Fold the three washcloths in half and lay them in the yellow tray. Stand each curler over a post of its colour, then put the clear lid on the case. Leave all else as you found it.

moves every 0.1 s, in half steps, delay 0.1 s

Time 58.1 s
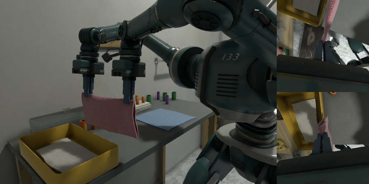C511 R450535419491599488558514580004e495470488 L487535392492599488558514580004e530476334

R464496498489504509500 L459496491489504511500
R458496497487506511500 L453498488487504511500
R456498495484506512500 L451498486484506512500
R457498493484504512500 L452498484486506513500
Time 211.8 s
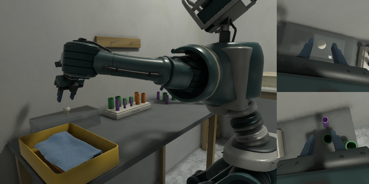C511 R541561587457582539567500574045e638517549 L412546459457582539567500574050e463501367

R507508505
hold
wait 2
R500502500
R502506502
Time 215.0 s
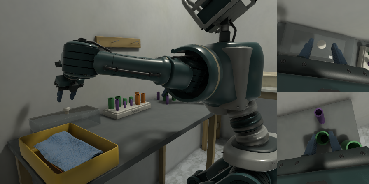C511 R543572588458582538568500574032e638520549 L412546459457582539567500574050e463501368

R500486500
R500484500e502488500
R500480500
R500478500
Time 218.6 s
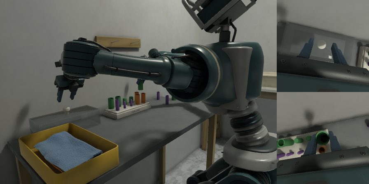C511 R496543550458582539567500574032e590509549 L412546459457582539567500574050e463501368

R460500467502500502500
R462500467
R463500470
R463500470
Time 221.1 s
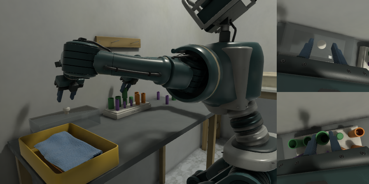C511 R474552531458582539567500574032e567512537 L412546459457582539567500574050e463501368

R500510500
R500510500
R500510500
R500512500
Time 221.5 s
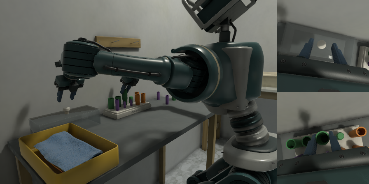C511 R474554531458582539567500574032e567513537 L412546459457582539567500574050e463501368

R500512500
R500510500
R500510500
R500510500
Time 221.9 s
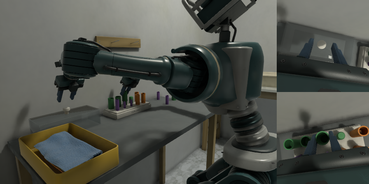C511 R474557531458582539567500574032e567514537 L412546459457582539567500574050e463501368

R500510500
R500510500
R500512500
R500512500
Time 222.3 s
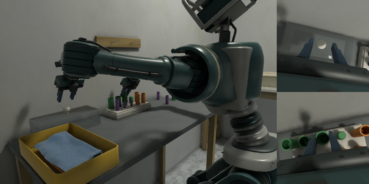C511 R474559531458582539567500574032e567516537 L412546459457582539567500574050e463501368

R500510500
R500510500
R500510500
R500510500
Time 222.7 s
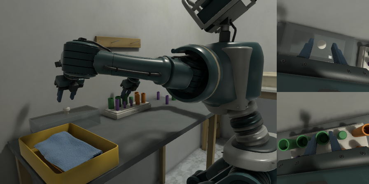C511 R474561531458582539567500574032e567517537 L412546459457582539567500574050e463501368

R500510500
R500510500
R500500500
hold
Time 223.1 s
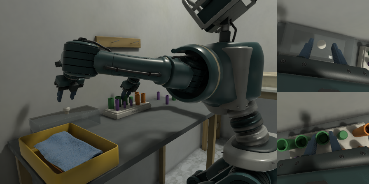C511 R474563531457582539567500574032e567518537 L412546459457582539567500574050e463501368

hold
hold
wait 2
R500500500500500500510
R500500500500500500506
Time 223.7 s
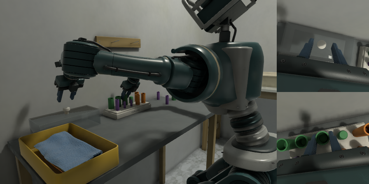C511 R474563531458582539567500574033e567518537 L412546459457582539567500574050e463501368

hold
hold
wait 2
R500496500
R502490500
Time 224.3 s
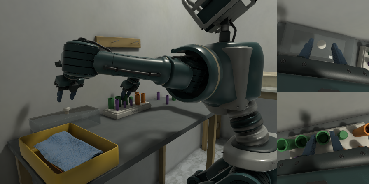C511 R474563531458582539567500574038e567517537 L412546459457582539567500574050e463501368

R502484500
R500480500
R500478498
R502474498500500500507
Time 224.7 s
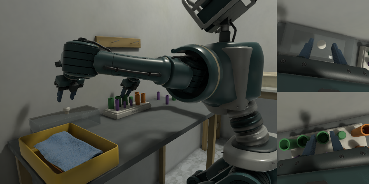C511 R474559531458582539567500574038e567516537 L412546459457582539567500574050e463501368

R508470503
R513468508
R519478512
R524488517
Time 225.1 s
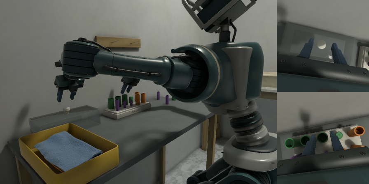C511 R476553532457582539567500574038e568513538 L412546459457582539567500574050e463501368

R530494522498502500500
R535496524
R541498529
R542498533
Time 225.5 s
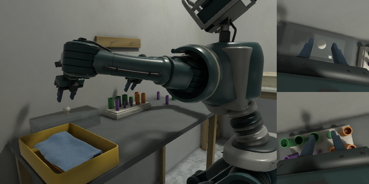C511 R482551536458582538568500574045e575512542 L412546459457582539567500574050e463501368

R544498533
R546498536
R546498536
R546500536
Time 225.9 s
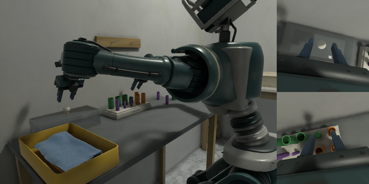C511 R494550544458582539568500574045e588513549 L412546459457582539567500574050e463501367

R546500536
R544500533
R543500531
R543502529
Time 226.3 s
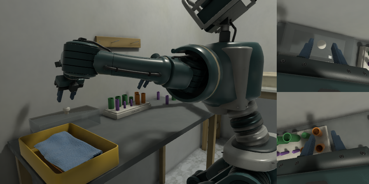C511 R502550551457582539567500574045e597513551 L412546459457582539567500574050e463501368

R543502531
R543502531e550498504
R543502529e546492503
R545504529e548500504
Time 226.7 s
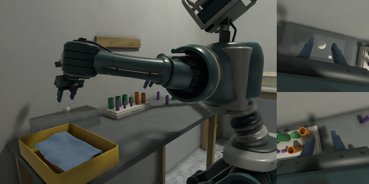C511 R513551558457582539567500574045e611513553 L412546459457582539567500574050e463501367

R545504529e548506502
R543504529e548504502
R543506529e547502497
R543506529
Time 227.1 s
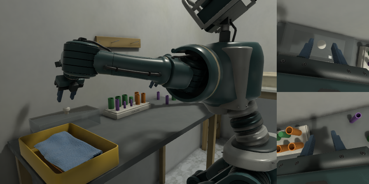C511 R523552565457582539568500574045e621514553 L412546459457582539567500574050e463501368

R543506531
R543506531
R543506529
R543506529
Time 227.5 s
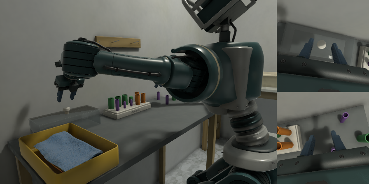C511 R531553571457582539568500574045e629515552 L412546459457582539567500574050e463501368

R543506531
R540506533
R540506533
R542508533
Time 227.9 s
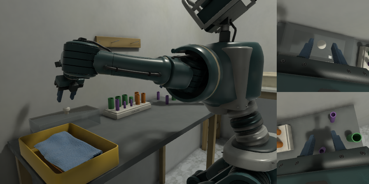C511 R541554577457582539567500574045e638515549 L412546459457582539567500574050e463501368

R542508533
R540508535
R536510532498500500500
R535510528
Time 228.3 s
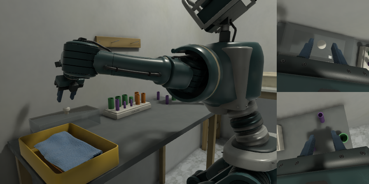C511 R551556586457582539568500574045e647516546 L412546459457582539567500574050e463501368

R531510526
R526510521
R522512517
R518512514
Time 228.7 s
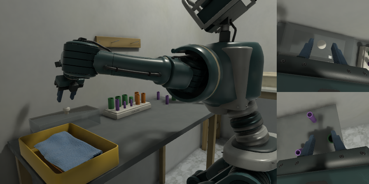C511 R556558591457582539567500574045e650516544 L412546459457582539567500574050e463501368

R517512512
R513512510
R509512507
R507508505
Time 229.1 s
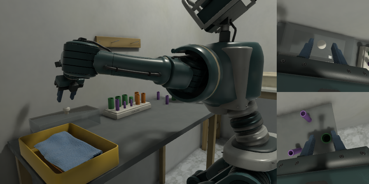C511 R560561593458582539568500574045e653516543 L412546459457582539567500574050e463501368

hold
R502502500
hold
hold
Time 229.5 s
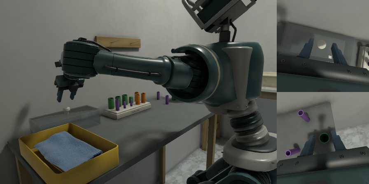C511 R561562594457582539568500574045e653516543 L412546459457582539567500574050e463501368

R500502500
R500504500
R500510502
R500516502
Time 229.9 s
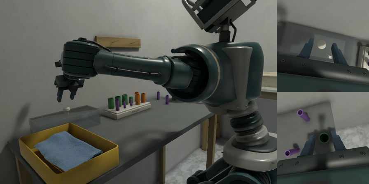C511 R561562594458582539568500574045e653516543 L412546459457582539567500574050e463501368

R498522500
R498524500
R500528500
R500528500
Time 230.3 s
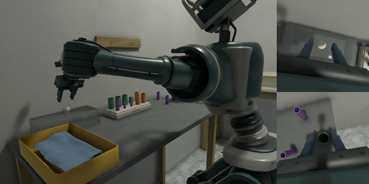C511 R561567594458582539568500574045e653517543 L412546459457582539567500574050e463501368

R500524500
R500518500500500498500
R500508500
hold
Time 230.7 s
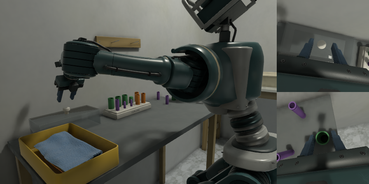C511 R561572594458582539568500574045e652518543 L412546459457582539567500574050e463501368

hold
R500500500500500500495
hold
hold
R500500500500500500495
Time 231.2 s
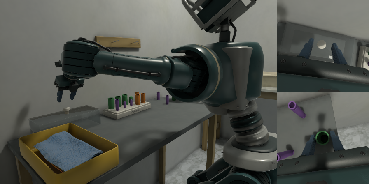C511 R561572594458582539568500574040e652518543 L412546459457582539567500574050e463501368

hold
R500500500500500500495
hold
R500500500500500500495
